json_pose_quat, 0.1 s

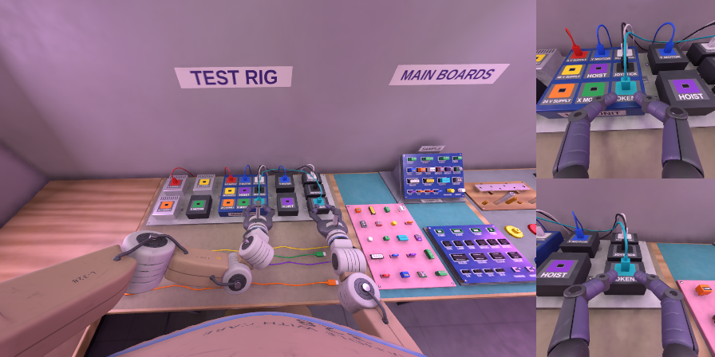R 462 -204 877, 93 1 -36, 1 -100 0, 24, tips 0 -20 146, 0 20 147. L 462 35 878, 87 3 -49, 3 -100 0, 24, tips 0 21 146, 0 -20 147. Base. Head 0 48. Camera 94 -1 1449, 67 0 -75, 0 -100 0
{"right": {"position": [0.462, -0.204, 0.877], "rotation": [0.003, -0.824, -0.003, -0.567], "gripper": 0.024, "thumb": [0.000, -0.020, 0.146], "index": [0.000, 0.020, 0.147]}, "left": {"position": [0.462, 0.035, 0.878], "rotation": [0.009, -0.863, -0.013, -0.504], "gripper": 0.024, "thumb": [0.000, 0.021, 0.146], "index": [0.000, -0.020, 0.147]}, "base": [0.000, 0.000, 0.000], "head": [0.002, 0.839]}

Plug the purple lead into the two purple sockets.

{"right": {"position": [0.461, -0.204, 0.878], "gripper": 0.023, "index": [0.000, 0.019, 0.146]}, "left": {"position": [0.463, 0.035, 0.880]}}
